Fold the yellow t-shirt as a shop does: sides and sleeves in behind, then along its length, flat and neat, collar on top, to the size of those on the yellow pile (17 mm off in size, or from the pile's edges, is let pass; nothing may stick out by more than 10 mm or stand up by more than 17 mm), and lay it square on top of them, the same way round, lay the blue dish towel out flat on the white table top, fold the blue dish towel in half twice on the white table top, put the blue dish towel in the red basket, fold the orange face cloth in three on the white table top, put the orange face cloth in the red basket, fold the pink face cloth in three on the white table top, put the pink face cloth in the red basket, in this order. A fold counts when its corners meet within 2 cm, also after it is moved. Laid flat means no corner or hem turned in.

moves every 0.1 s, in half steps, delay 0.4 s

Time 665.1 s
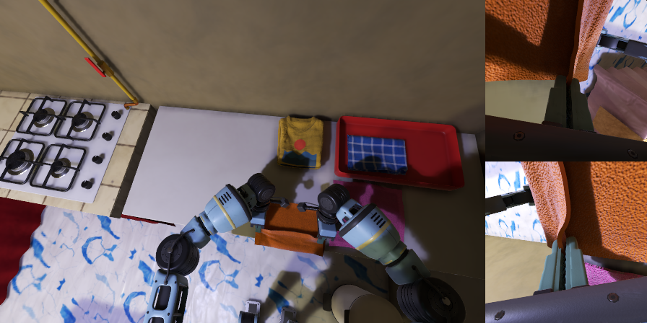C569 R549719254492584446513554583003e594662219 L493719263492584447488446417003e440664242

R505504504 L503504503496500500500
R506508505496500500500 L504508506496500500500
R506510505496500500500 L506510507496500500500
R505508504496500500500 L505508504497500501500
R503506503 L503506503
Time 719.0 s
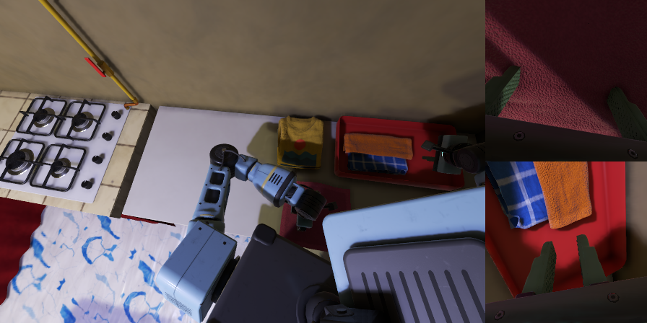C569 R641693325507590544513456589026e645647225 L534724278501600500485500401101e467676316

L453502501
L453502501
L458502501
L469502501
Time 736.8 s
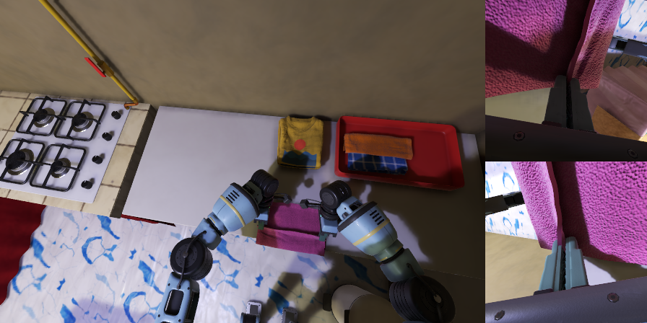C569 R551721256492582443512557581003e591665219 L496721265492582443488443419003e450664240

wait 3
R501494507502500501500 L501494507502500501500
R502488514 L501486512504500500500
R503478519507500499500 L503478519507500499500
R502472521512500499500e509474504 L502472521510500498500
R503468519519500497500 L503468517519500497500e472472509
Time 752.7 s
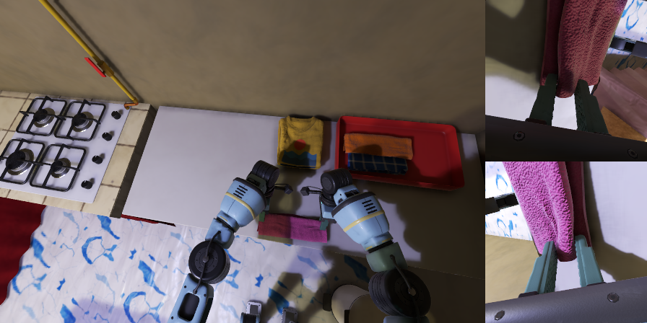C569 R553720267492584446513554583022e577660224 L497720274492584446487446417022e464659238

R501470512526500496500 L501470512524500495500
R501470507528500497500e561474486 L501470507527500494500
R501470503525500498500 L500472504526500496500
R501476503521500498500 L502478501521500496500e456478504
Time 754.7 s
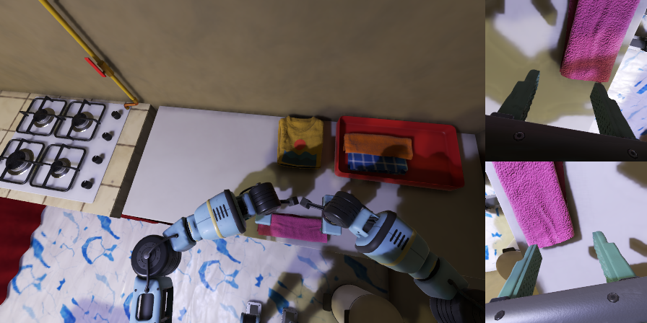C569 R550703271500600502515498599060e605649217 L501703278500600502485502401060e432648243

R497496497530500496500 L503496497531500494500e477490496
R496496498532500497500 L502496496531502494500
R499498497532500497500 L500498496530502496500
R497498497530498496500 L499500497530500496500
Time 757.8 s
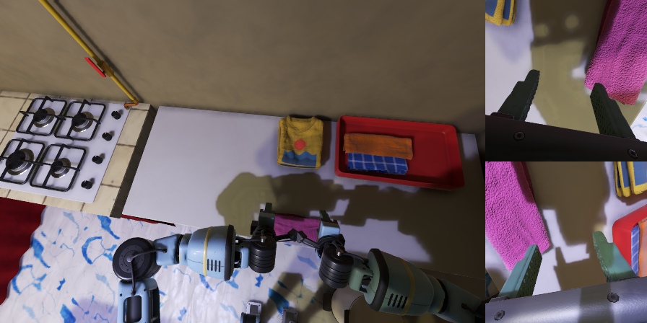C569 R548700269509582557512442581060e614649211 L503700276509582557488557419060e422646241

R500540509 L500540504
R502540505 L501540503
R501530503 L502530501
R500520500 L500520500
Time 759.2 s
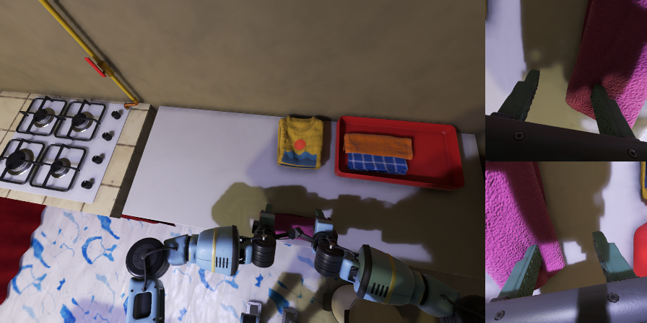C569 R548717273509582557512442581060e612657211 L503717277509582557488557419060e423656240

hold
hold
R500502500
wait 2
R500502496 L500502496
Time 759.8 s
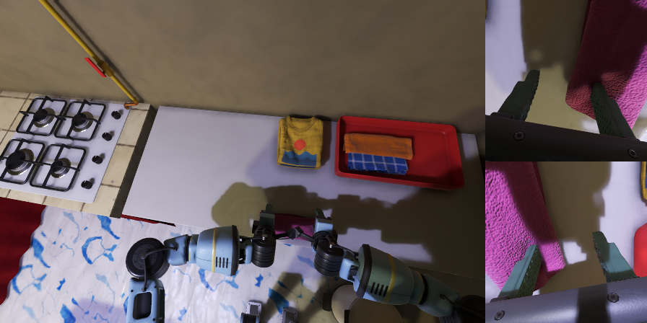C569 R548717273509582557512442581060e612658211 L503717277509582557488557419060e423656240

R499502488 L498502490
R496502479 L498502484
R496500474 L496500479
R497500472 L497500477
R496502474 L496502479
R496502474 L496502479
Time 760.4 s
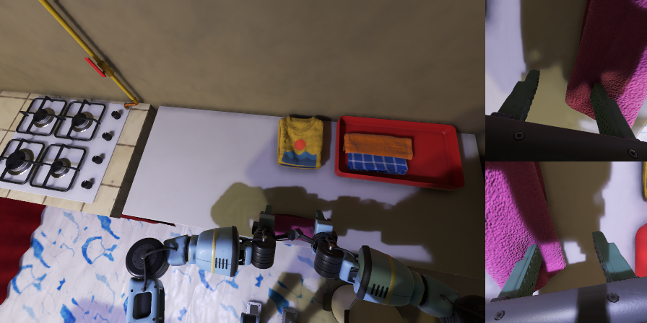C569 R548717271509582557512442581060e612658210 L503717276509582557488557419060e423656240

R496500474 L496502479
R498500479 L497500483
R498500486 L499500488
R499502493
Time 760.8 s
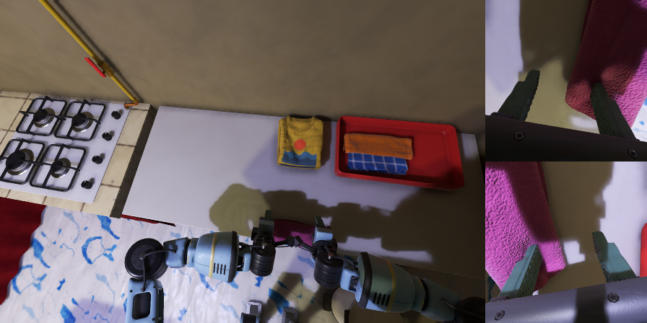C569 R547717266509582557512442581060e613659210 L502717271509582557488558419060e422656240

L501502498
R500500500
hold
R500498500 L500498500
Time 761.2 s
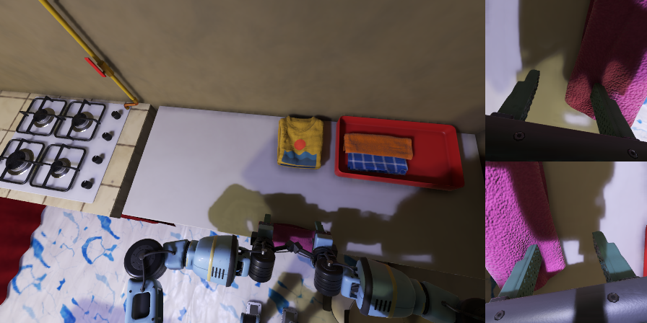C569 R547717262509582557512442581060e614659209 L502717268509582557488558419060e421657239

R500490500 L500490500
R500480500 L500480500
R500474500 L500474500
R500476500 L499476502
R500486500 L499484502
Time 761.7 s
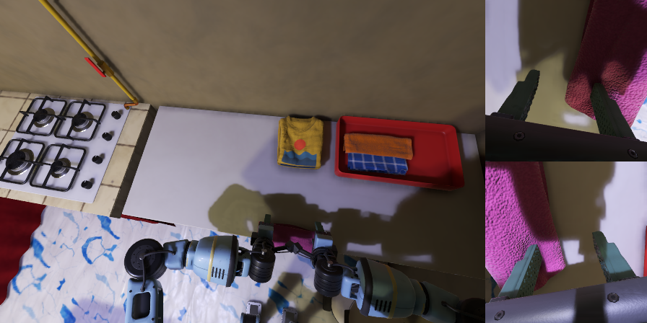C569 R547717261509582557512442581060e614659209 L502717268509582557488557419060e421657239

hold
hold
hold
R501498492504500500494 L498500490504500500494
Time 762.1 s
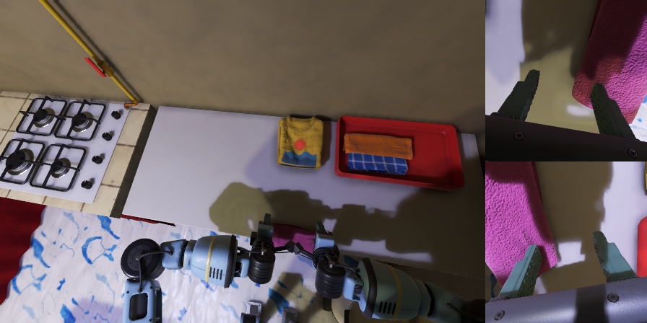C569 R547712261509582557512442581060e615657209 L502712268509582557488557419060e421655240

R503498479509500500500e509498495 L496500479512500499500
R502496466516500498496 L493498466516500498494e498504499
R504494458521500496500 L489496460519500497496e498504499
R503496455523500497500 L489496460521500496500
R503500455521500496500 L488500457523500497500
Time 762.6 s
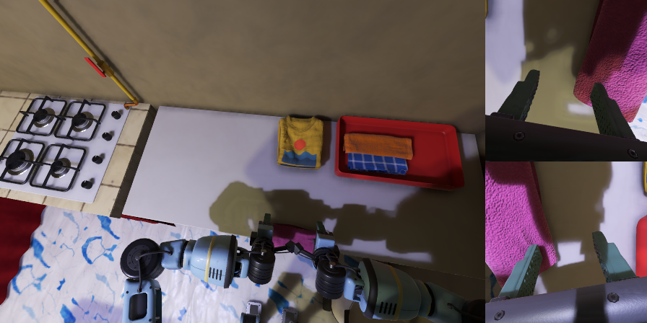C569 R547712261509581558512441580054e615657209 L501711268509581558488558420059e421655239

R505502456523500497500 L490502458525500498500
R506506459525500498500 L489508460526500496500
R507516461526500496500 L488516464526500496500
R504524467526500496500 L488524468526500496500
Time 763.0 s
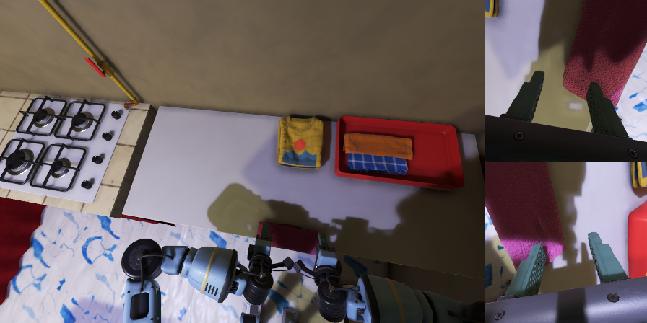C569 R547711252510572569511430571050e617659207 L499711260510572568489569428050e420656239

R503530473526500496500e486536496 L491530476526500496500
R505534480526500496500e485538493 L492534483526500496500
R506534492526500496500e490546484 L494536495526500496500e513544486
R505532502526500496500e494552475 L497534503526500496500e503550479
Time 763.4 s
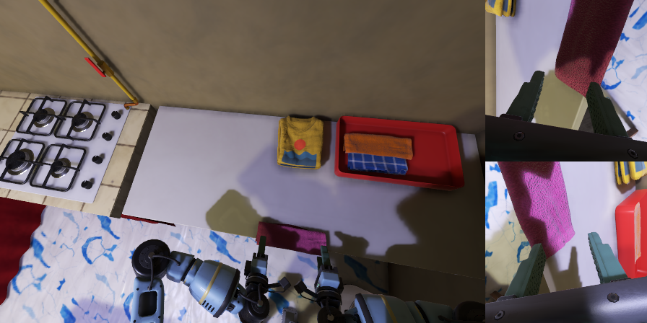C569 R549713243512558581508419557050e617666205 L497713251512558581491582443050e422663238

R504526520523500497500e499544473 L500526520523500497500e495546478
R505520533519500497500e501532478 L503520532519500497500e489534482
R505508533512500499500e503514488 L505510533512500499500e486520487
R505500524 L505502524e488508492
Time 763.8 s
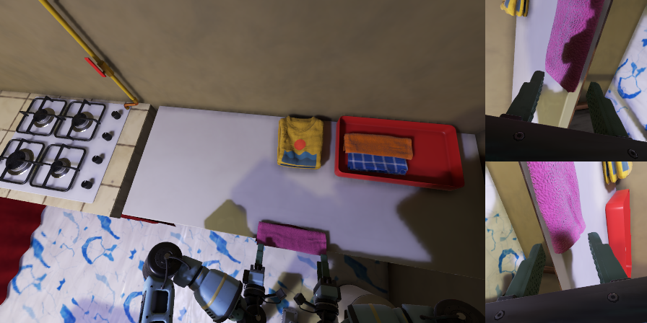C569 R550719239513541590506409541050e614675203 L495720247514541590494591460050e426672236

R503498512 L502496514e490500498
hold
R500500500
hold
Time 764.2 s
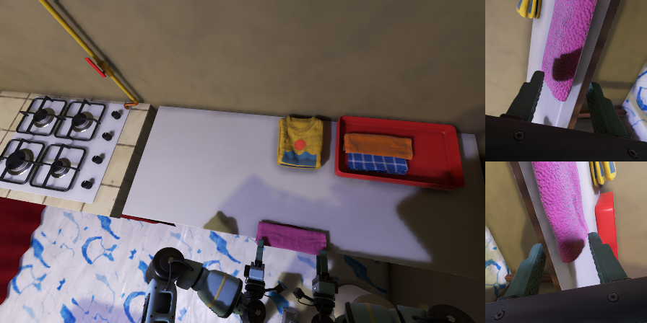C569 R550724244514529595504404528050e614682198 L495724252514528595496596472050e424680232

R499500502500500500494 L500500500500500500494
R498498499
R498498499500500500494 L499500497500500500494e490510493
R500498500500500500494 L499498497498500499494e485514489
R500498500 Le487512490
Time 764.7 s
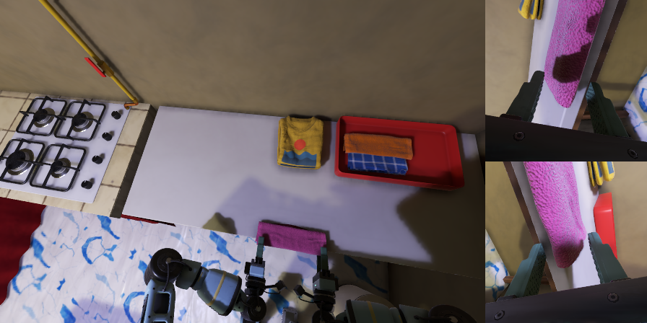C569 R551723246514528595504404527050e615681198 L496723255514527595495596473050e423680232

R500498500501502498494 L500496500501500498494
R500498500
R500498500500500500494 L500498500500500500494
R500498500 L500498500
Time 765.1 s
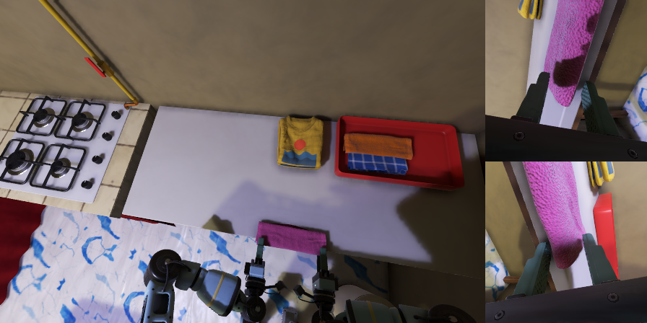C569 R551723246514528595504404527038e615681198 L496723254514528595496596472038e422682230

R500498500500500500494 L500498500500500500494
hold
R500500500500500500494 L500500500500500500494
hold
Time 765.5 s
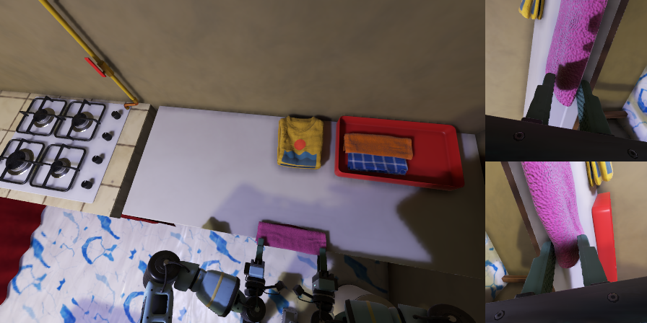C569 R551723246515527595504404527026e614681199 L496723254514528595496596472026e421682230

R500500500500500500495 L500500500500500500495
hold
R500500500500500500497 L500500500500500500497
hold
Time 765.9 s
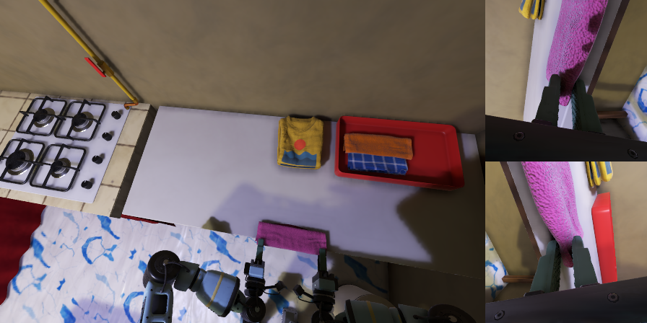C569 R551722246514527595504404527014e614681199 L496723254514528595496596472014e421682230

hold
hold
R500500500500500500497 L500500500500500500497
L500500500500500500504
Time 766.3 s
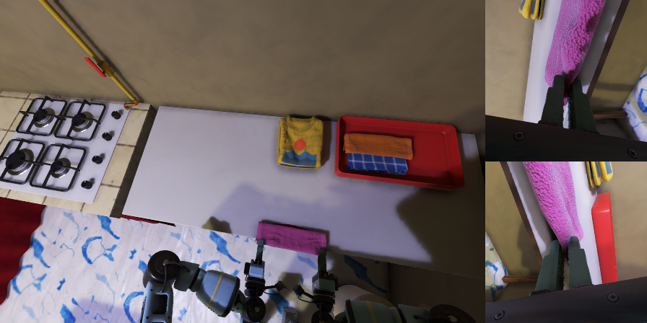C569 R551722246514527595504404527007e614681199 L496723254514528595496596472007e421682230

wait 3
R501490503493500501500 L500490504495500502500
R500478509487500501500 L500478509488500503500
R503466517481500503500 L502466516481500503500
R504460521477500503500 L501460522477500503500
R505454524475500502500e516450514 L504454526474500504500
R504454526477500503500e513448515 L504454526477500503500
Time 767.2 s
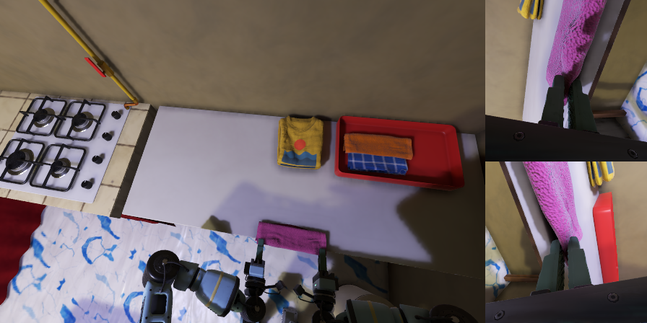C569 R551722246514529595504404529007e615680199 L496722255514529595496596471007e420682230

R503454528479500504500 L504454526479500504500
R505456528479500504500 L505454528479500504500
R506456527479500502500 L505454528481500503500e496454514
R506454527482500501500 L503454528484500502500e497454512
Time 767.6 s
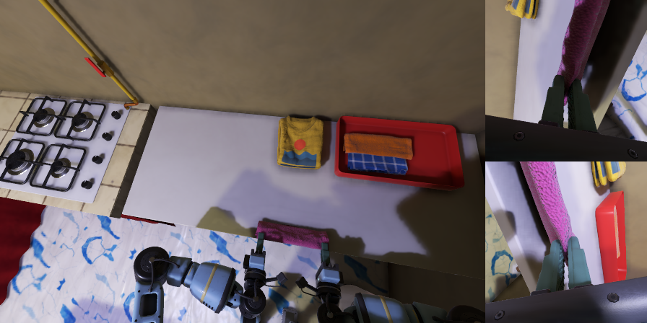C569 R551712251514546588506411545007e618672201 L496712260513546588493589454007e417674233

R503452528486500502500 L504452526486500502500
R504452526486500502500 L504452526486500502500
R506452527486500502500 L504452526486500502500
R506450527488500501500 L504450526488500501500
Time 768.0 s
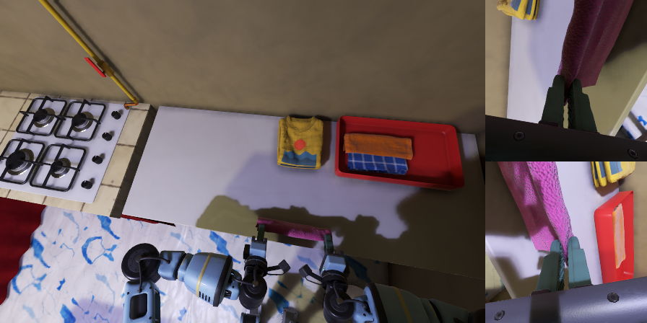C569 R552703256512557581508418557007e621662203 L497704265512558581492582443007e415665236

R504450526488500501500 L504450526490500502500
R505450524488500501500e497460507 L504450526490500502500
R505450524490500502500e495460506 L504450526490500502500
R503452523491500500500 L503452523491500500500
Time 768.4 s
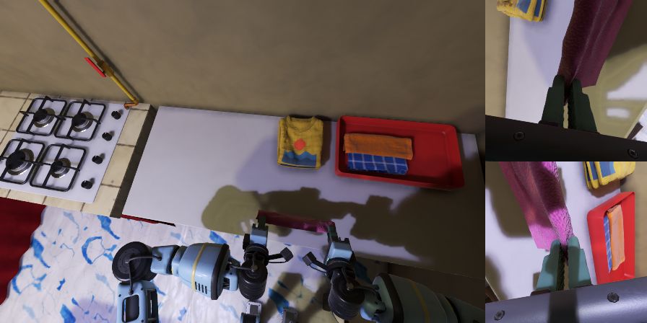C569 R553693262511566575510425565007e622654204 L498693270512566574490575435007e415656238

R503462519491500500500 L503462519491498500500
R501474513 L502474514
R501488507497500501500 L501486507497500501500
R501496503
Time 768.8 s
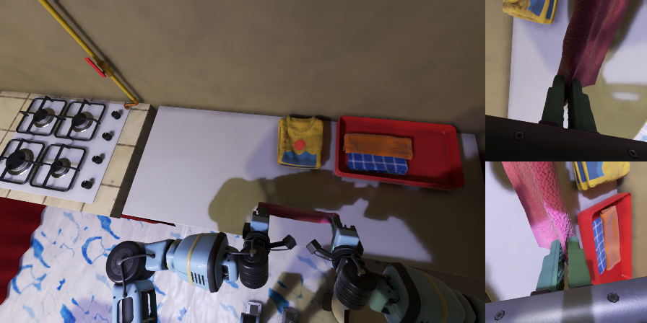C569 R554681268510572569511430571007e621646206 L499681276511572569489569429007e416649239

hold
hold
hold
hold
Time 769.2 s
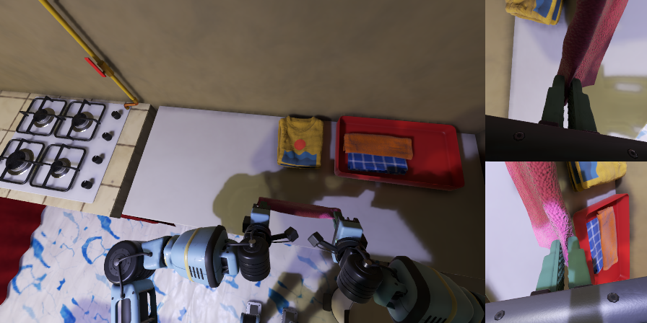C569 R554676270510574566511433573007e620642207 L499676279510574566489567426007e418646240

hold
hold
hold
hold
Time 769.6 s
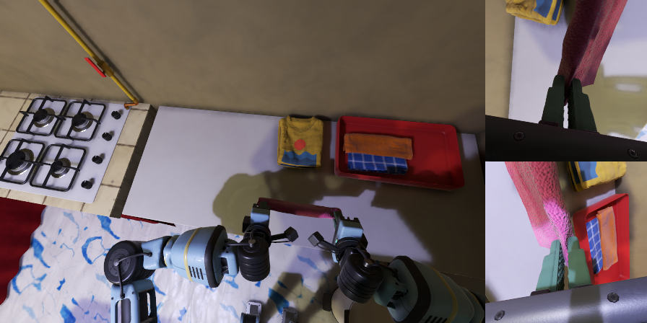C569 R554676271510574566511433573007e620642207 L499676279510574566489567426007e418645240

hold
hold
hold
B502500500
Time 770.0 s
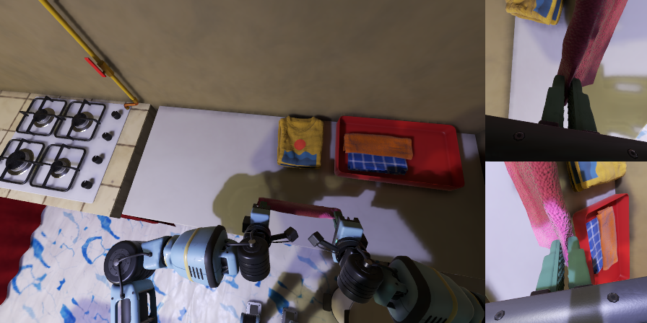C569 R554676271510574566511433573007e620642207 L499676279510574566489567426007e418646240

B510500500
B522500500
B536500500
B548500500
B556500500
B561500501
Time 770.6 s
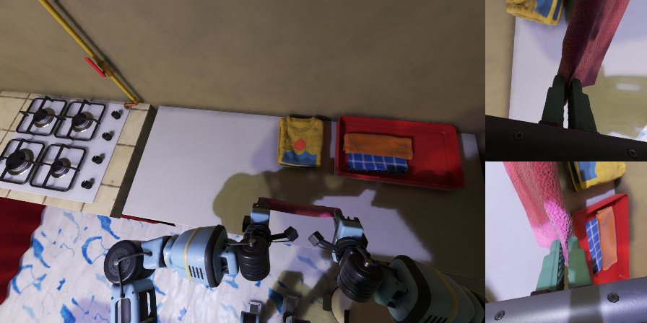C569 R554675271510574567511433573007e620642208 L499676279510574566489567427007e418646241

B562500501
B561500500
B557500500
B550500500
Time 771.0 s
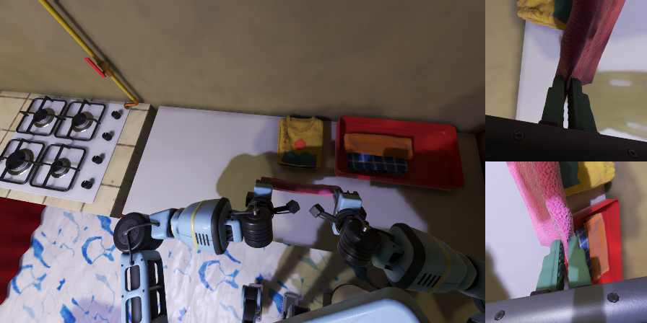C569 R557676291510574566511433573007e623642227 L502676299510574566489567426007e420646260

B540500501
B528500500
B515500500
B504500496
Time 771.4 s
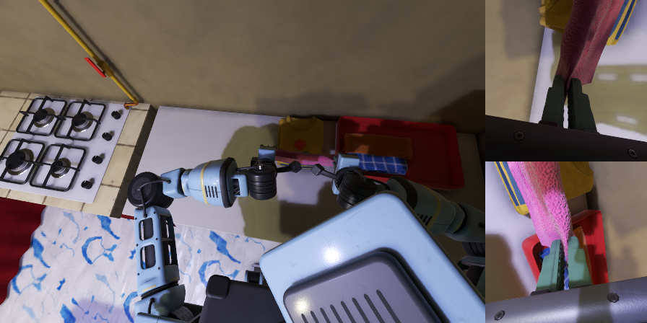C569 R560676314510574566511433573007e626642253 L505676322510575566489567426007e424646286

B499500484
B499500467
B500500452
B501500441
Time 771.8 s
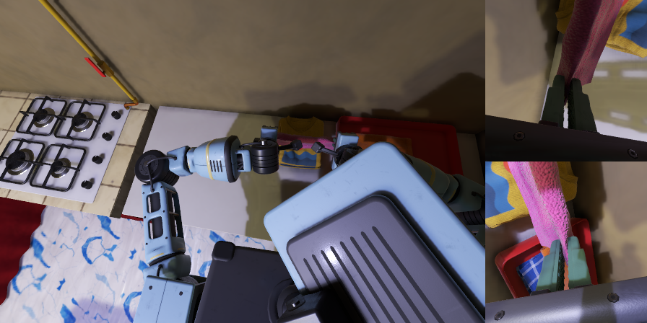C569 R562676331510574566511433574007e628642266 L507676339510575566489566426007e425646299

B501500434
B500500433
B500500437
B500500446
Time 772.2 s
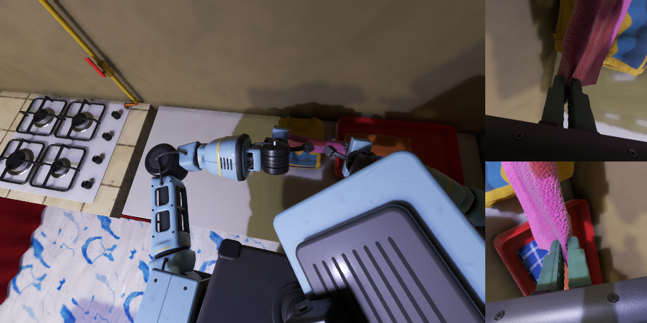C569 R574676325515574565517433572007e634642256 L519676337516574565483567428007e435646306

B500500459
B500500476
hold
hold
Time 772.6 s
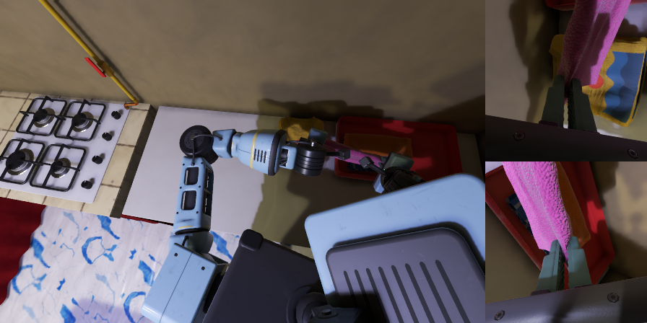C569 R598676310528574561531433568007e644642230 L548676333528575561469567432007e458646318

hold
R500500500500502500500
hold
hold
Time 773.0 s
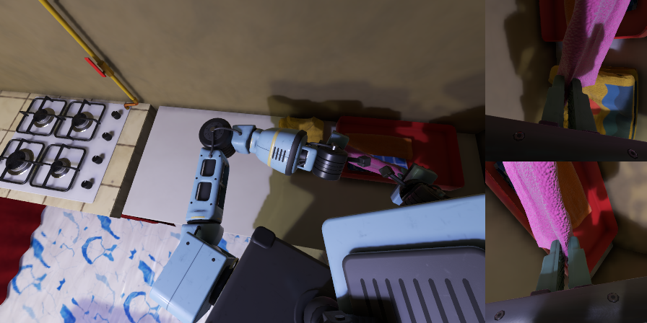C569 R608676302533574558536433565007e646642219 L559676329533575558464567435007e469646322

R500500500
hold
hold
hold
